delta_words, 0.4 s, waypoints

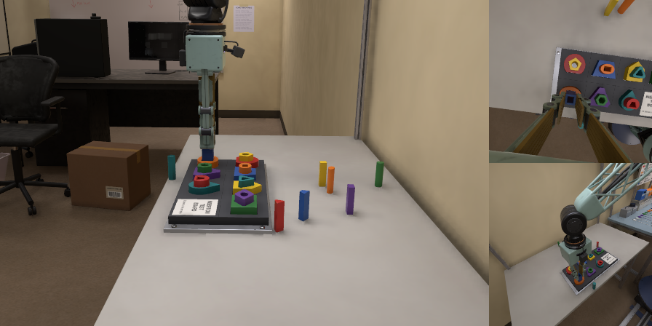R -87 285 1151, 0 100 0, -2 0 -100, 26. Base. Camera 378, 0 29 96, 100 -1 0

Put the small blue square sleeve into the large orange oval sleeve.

R down 9 tipaway 0 close 10 B500500500
